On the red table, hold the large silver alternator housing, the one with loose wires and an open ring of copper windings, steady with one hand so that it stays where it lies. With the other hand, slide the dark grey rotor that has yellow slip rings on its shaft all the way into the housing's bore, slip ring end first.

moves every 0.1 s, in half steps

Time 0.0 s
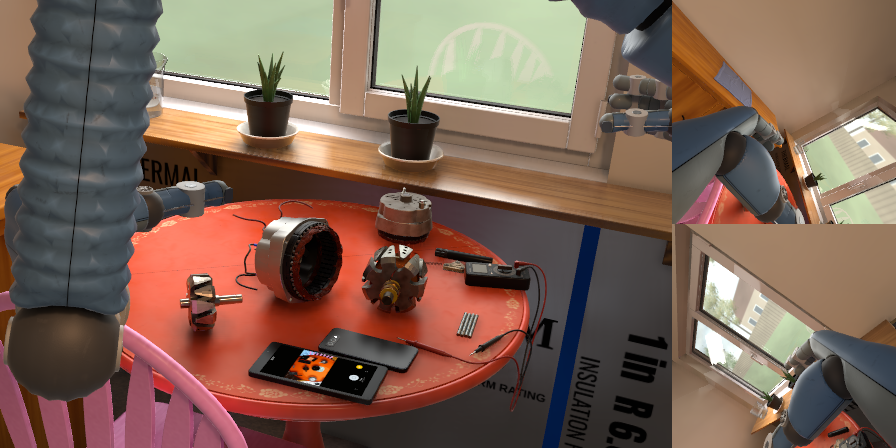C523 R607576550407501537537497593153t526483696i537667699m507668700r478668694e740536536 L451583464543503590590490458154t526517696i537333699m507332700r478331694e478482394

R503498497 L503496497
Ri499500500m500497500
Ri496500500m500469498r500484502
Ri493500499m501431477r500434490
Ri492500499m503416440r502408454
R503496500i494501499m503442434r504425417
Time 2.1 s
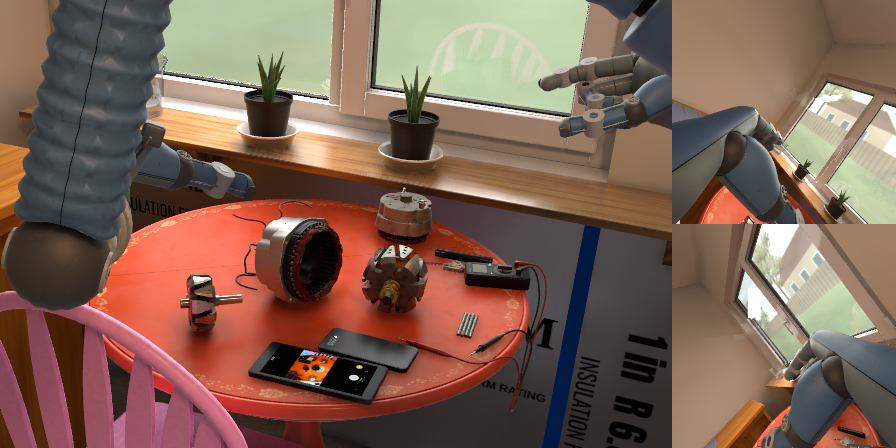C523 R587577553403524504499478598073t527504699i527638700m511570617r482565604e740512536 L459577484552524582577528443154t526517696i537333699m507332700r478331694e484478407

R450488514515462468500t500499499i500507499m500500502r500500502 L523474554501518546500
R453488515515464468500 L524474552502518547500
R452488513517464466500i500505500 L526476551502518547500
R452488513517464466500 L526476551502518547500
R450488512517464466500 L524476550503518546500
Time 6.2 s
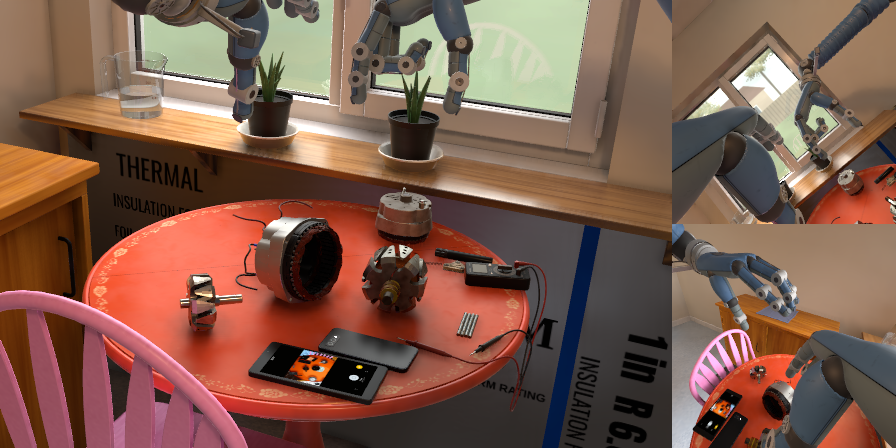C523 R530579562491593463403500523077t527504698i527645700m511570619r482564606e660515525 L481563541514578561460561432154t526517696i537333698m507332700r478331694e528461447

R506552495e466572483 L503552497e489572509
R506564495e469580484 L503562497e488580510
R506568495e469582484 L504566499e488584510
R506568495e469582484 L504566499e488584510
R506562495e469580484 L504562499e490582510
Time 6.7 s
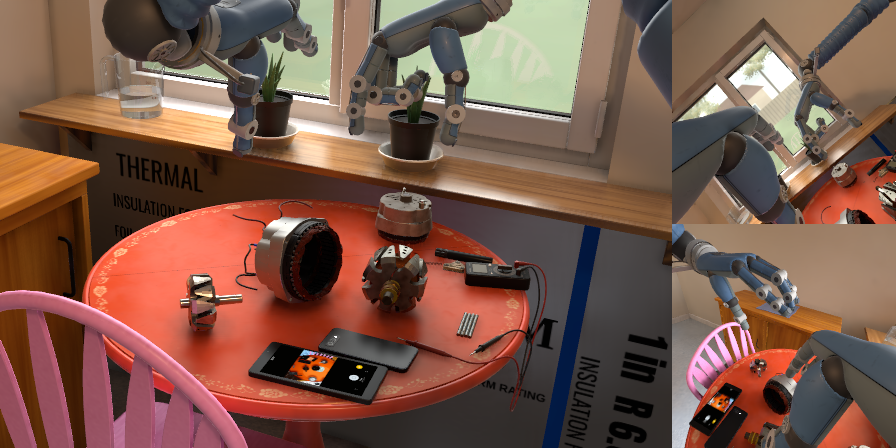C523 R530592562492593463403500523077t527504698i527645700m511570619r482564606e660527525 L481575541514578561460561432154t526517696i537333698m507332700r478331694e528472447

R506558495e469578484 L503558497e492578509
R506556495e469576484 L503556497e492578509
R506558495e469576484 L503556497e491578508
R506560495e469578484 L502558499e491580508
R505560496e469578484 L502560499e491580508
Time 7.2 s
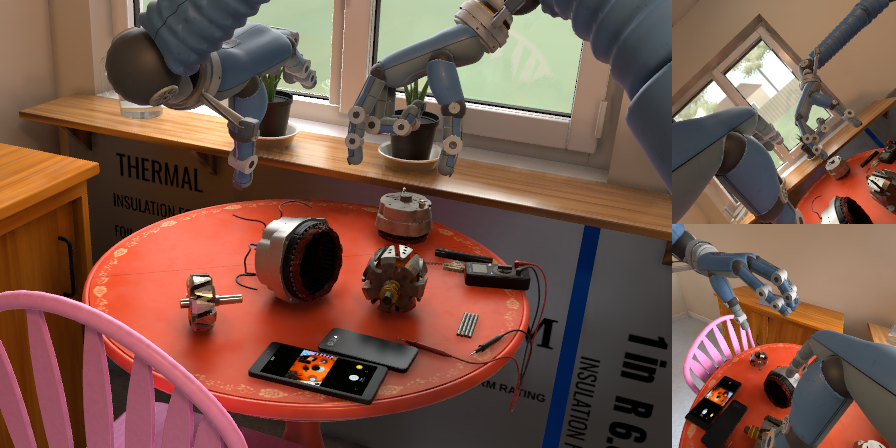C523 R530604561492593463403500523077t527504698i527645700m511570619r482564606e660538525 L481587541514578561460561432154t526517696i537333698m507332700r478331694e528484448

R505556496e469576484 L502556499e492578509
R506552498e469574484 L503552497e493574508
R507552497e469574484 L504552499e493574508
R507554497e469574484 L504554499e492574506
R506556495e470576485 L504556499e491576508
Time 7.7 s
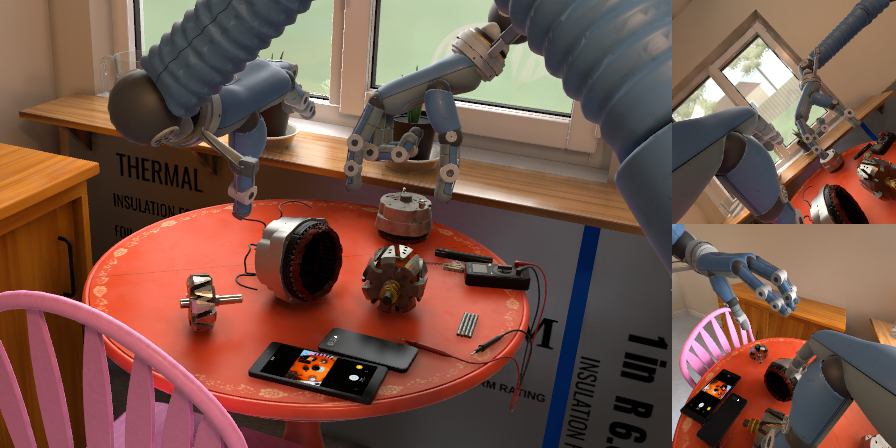C523 R530615562492593463403500523077t527504698i527645700m511570619r482564606e660550525 L481598541514578561460561432154t526517696i537333698m507332700r478331694e528496448

R505556496e470574485 L503556497e491576508
R505556496e470574485 L503556497e492576509
R505554496e470572485 L503554497e493574508
R506554495e470574485 L503554497e492574509
R506552495e472572484 L503550500e492572506
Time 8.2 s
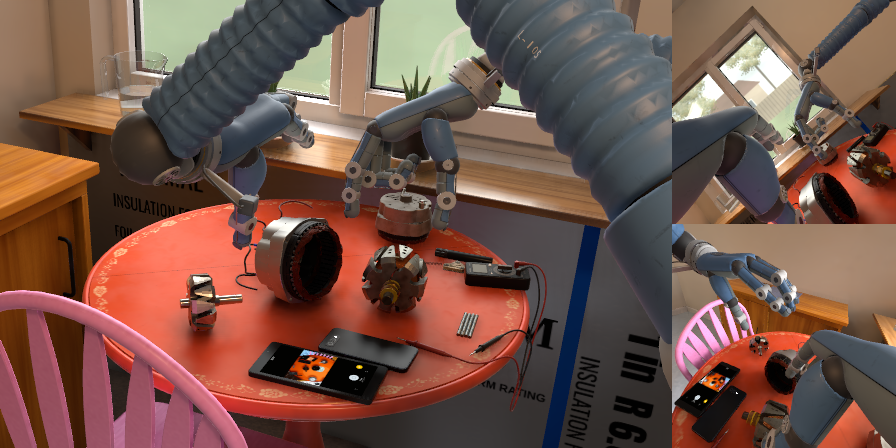C523 R530626562492593463403500523077t527504698i527645700m511570619r482564606e660561525 L481610541514578561460561432154t526517696i537333698m507332700r478331694e527507448

R506552495e472572484 L502552499e492574506
R505550496e472572484 L502550499e494574505
R505544496e472568484 L503544497e497568505
R505532496e472558484 L503532497e497556505
R506518495 L504518499
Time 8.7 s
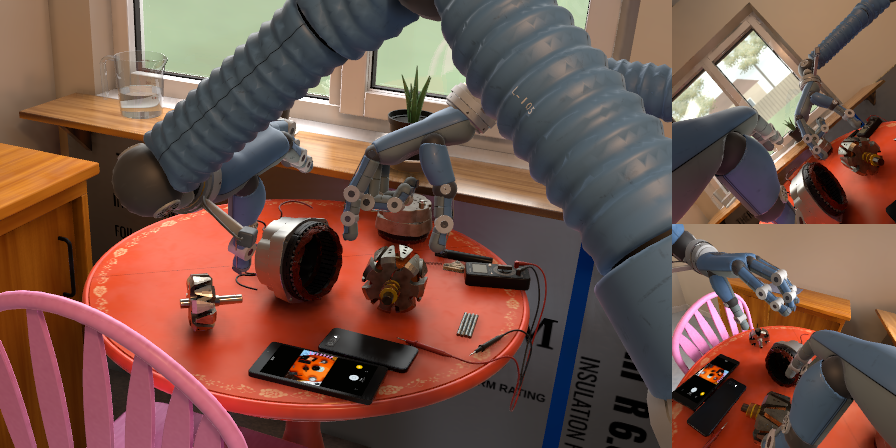C523 R530636561492593463403500523077t527504698i527645700m511570619r482564606e660572525 L481619541514578561460561432154t526517696i537333698m507332700r478331694e528517447

hold
hold
hold
R505500496
hold
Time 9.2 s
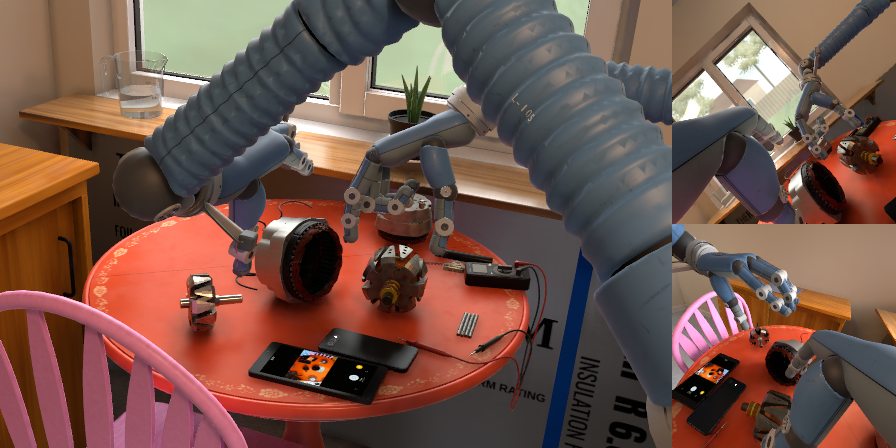C523 R530636561491593464403500523077t527504698i527645700m511570619r482564606e660573525 L481620541514578561460561432154t526517696i537333698m507332700r478331694e528519447

hold
R505500496 L503500500
R507514497498500501500 L508516514
R510530497 L515534532501500502500
R513550497496500501500 L520556551
R514560499494500502500 L523568561501502502500
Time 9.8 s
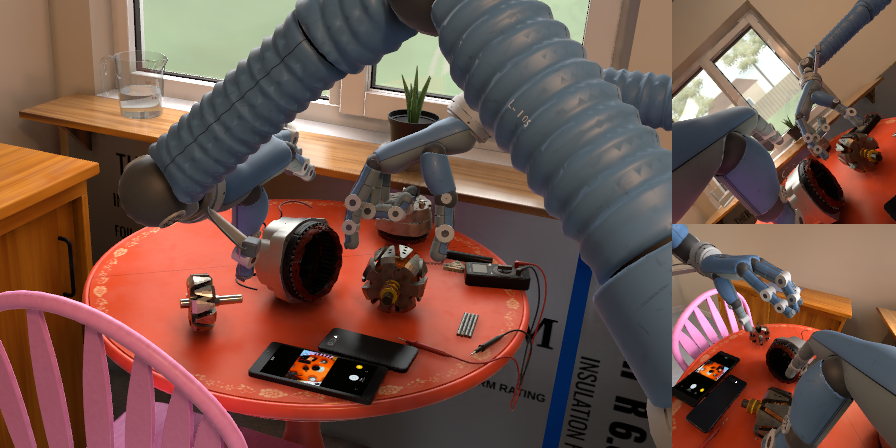C523 R531640561491592463403500523077t527504698i527645700m511570619r482564606e661575526 L483624545514578561460561432154t526517696i537333698m507332700r478331694e528522450

R513564497 L524574565
R512566496 L524576565
R511566494 L524578565501500502500
R509564495 L523576564
R507554497500500500500 L518564552
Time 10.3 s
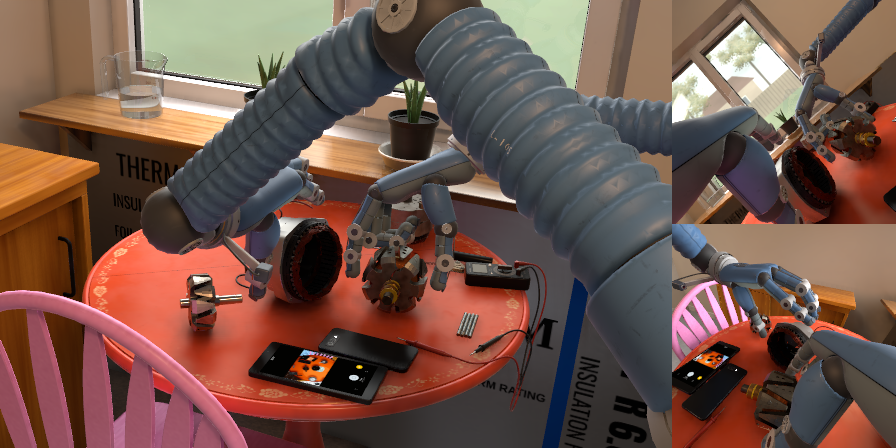C523 R532653561491591461403500523077t527504698i527645700m511570619r482564606e662583527 L487639558515578561459561432154t526517696i537333698m507332700r478331694e526535457

R505538496 L514546537
R505520496 L509524521
hold
Rr500500502
hold
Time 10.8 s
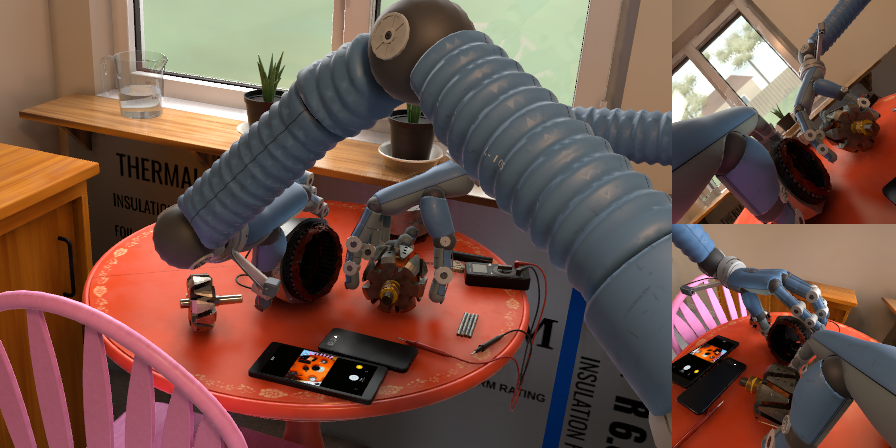C523 R532658562491592461403500523077t527504698i527645700m511570619r482564605e661585526 L488646562515578561459561432154t526517696i537333698m507332700r478331694e526541460

Rr500500503
hold
Rt500506501i500497500
Ri500496500r500501502
Rt500505500i500496500r500501501
Rt500503500i500496500
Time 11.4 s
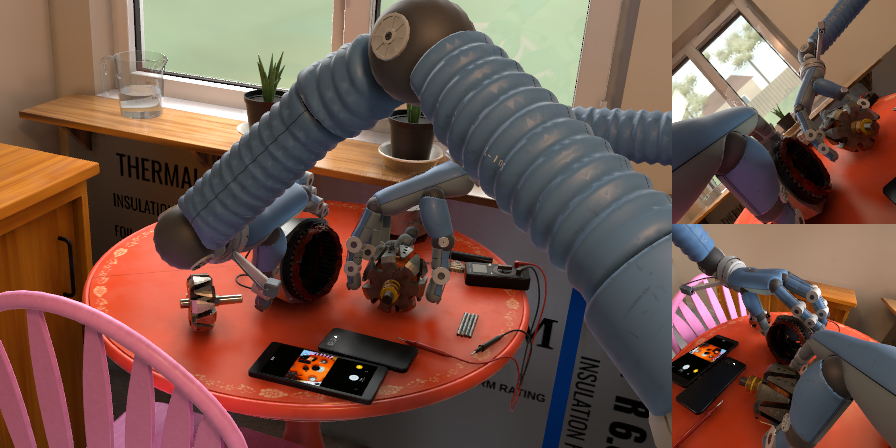C523 R532658562491592462403500523071t527509698i527642700m511570619r482564605e661585526 L488646563514578561459561432154t526517696i537333698m507332700r478331694e526541460

Rt500502500i500496500
Rt500503500i500496500
Ri500496500
Rt500503500i500496500
Rt500503500i500496500
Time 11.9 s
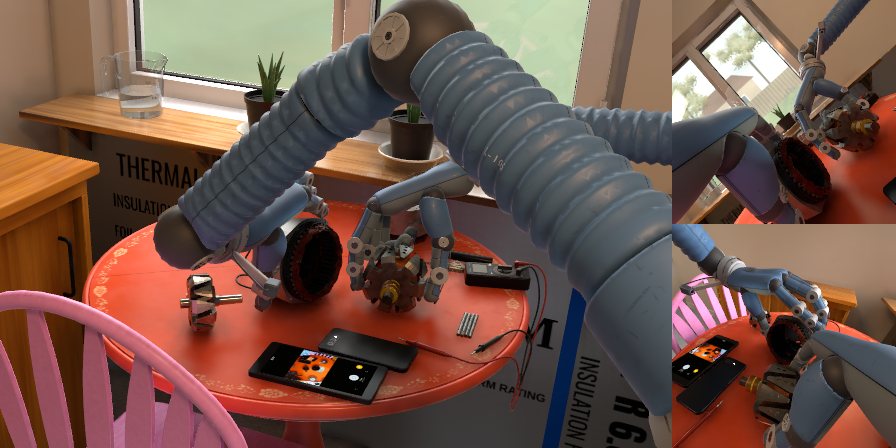C523 R532658562491592462403500523064t527513698i527636700m511570619r482565605e661585526 L488646563514578561459561432154t526517696i537333698m507332700r478331694e526541460

Rt500499500i500495500
Ri500495500
Ri500495500
Rt500501500i500499500
Rt500510500i501491500m500500498r500500499
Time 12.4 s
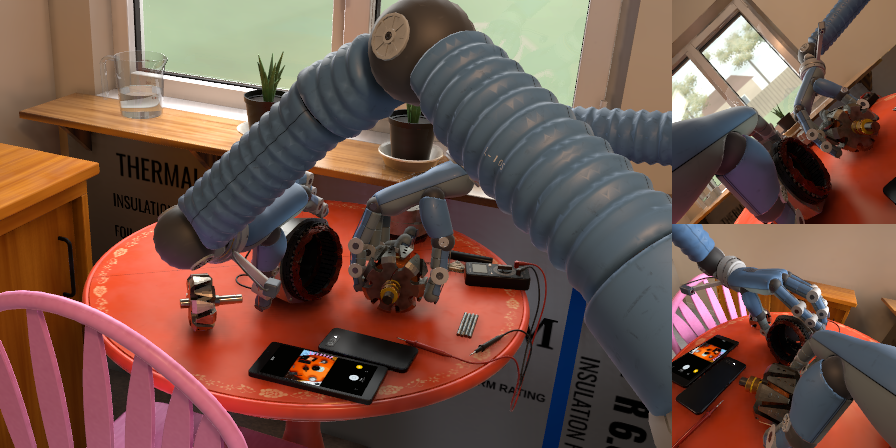C523 R532658562491592462403500523061t527513698i527630700m511570619r482565605e661585526 L488646563514578561459561432154t526517696i537333698m507332700r478331694e526541460

Rt501520499i502481498m500499495r500501496
Rt501526498i503475497r500500495
Rt501526498m500500495r500500496
Rt501530497i502476497m500500495r500501496
Rt500529497m500500495r500501496
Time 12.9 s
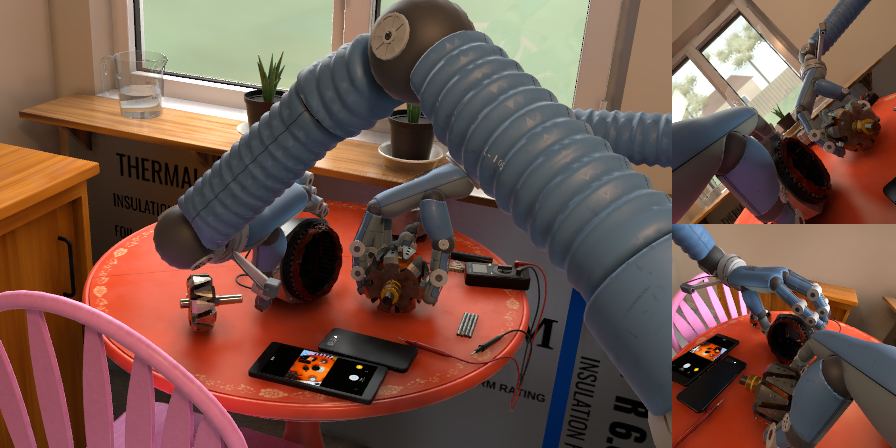C523 R532659561491592461403500523055t528516698i527625700m511569610r482566597e661585526 L488646563514578561459561432154t526517696i537333698m507332700r478331694e526541460

Rm500500495r499501496
Rm500500495r499501496
R505496496m500500495r500501496
hold
R505492496m500502497r500501498 Lt500496501i500504501m500504500r500504500
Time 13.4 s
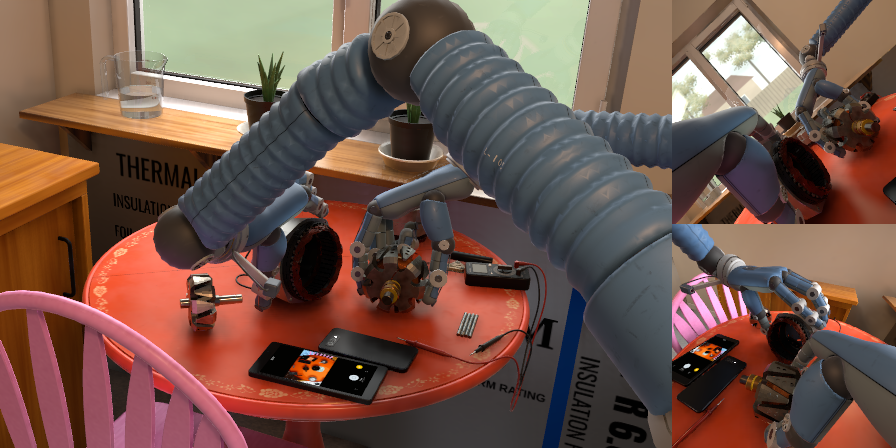C523 R532659561491591461403500523054t527518698i526625700m511570603r482568591e661586526 L488646563514578561459561432154t526517696i537333699m507332700r478332694e526541460

R505482493499502498500 Lm500505500r500505500
R505468493499506498500 Lt500496501i500505501m500505500r500505500
R505460491498518494500 Lt500492501i500501501m500505500r500505500
R507456489497532490500e519456511 L503496497m500505500r500505500
R508452488494542487500e520442509 Lm500505500r500505500
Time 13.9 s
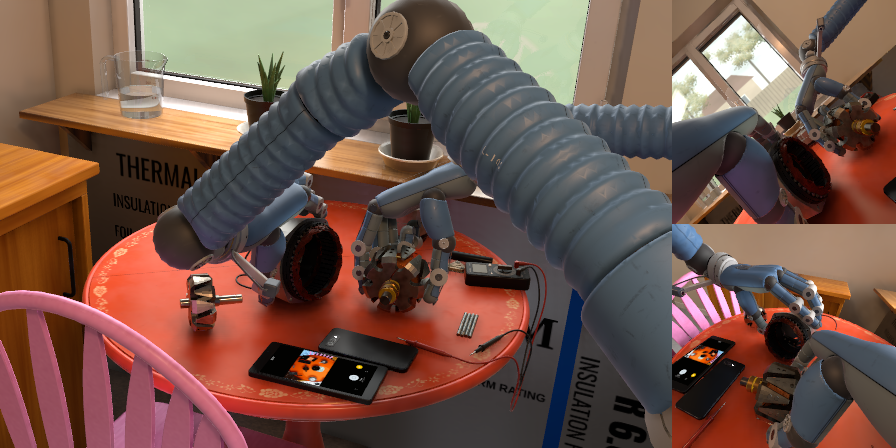C523 R533658561491591460405504530055t524518698i525626700m511571602r481569590e665581528 L488646563515578561459561432143t527507698i537336699m507340699r478340694e526540460

R508452488493546485500e510438502 Lt499497499m500505500r500505500
R508458488492548483500e499434493 Lt500497499m500505500r500505500
R508452491490548485500 Lt500496500m500505500r500505500
R510458490490548485500 Lt500494500m500505500r500505500
R510458490489548486500 Lt500493500m500505500r500505500
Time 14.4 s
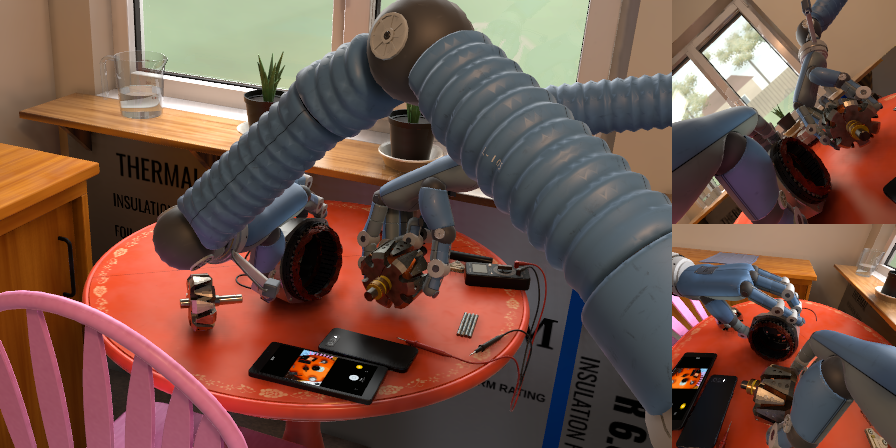C523 R533652558488590459422517560058t524516698i525630700m511571602r481569590e669565528 L488646563515578561459561432131t527499698i537336699m507349699r478349694e526540460

R508466488489548486500 Lm500501500r500505500
R507472487487548487500 Lt500499500m500499500r500505500
R506474485486548488500 Lt500497501i500503501m500501500r500497500
R506472485486548488500e466472476 Lt500495501i500504501m500503500
R509474485486548488500e464478478
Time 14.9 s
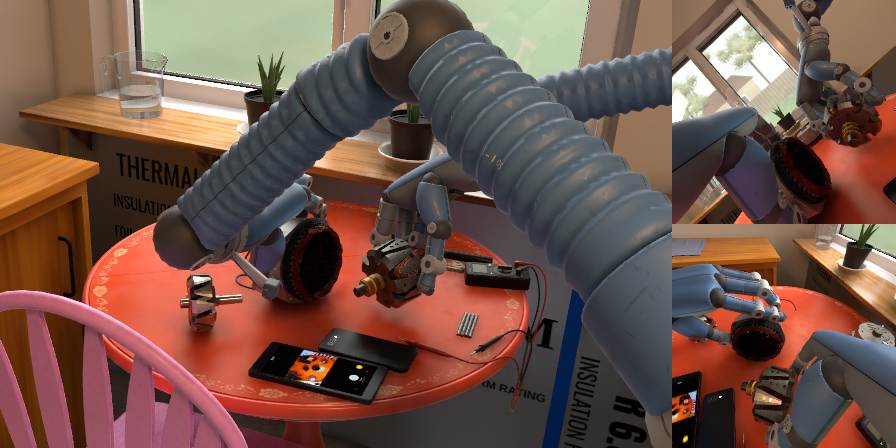C523 R534650555483588456447530580059t524516698i525632700m511571602r481569590e666551523 L488646563515578561459561432128t526496698i537337700m507349699r478349694e526540460

R506476485484548490500e463482476
R506478485484546493500e464482475
R503478482482546494500
R503478482483546495500
R503478482483548495500
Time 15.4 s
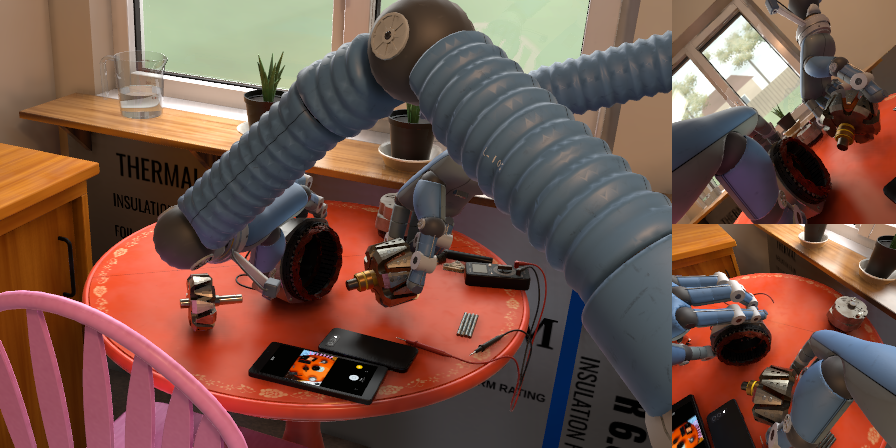C523 R534649551473584453477541588059t524517698i525632700m511571602r481569590e661544518 L488646563515578561459561432127t526496698i537337700m507349699r478349694e526540460

R502480480483548495500
R501482482482548497500
R498482481480548498500
R498482481482546499500e470508488
R497482480483546501500e474508490
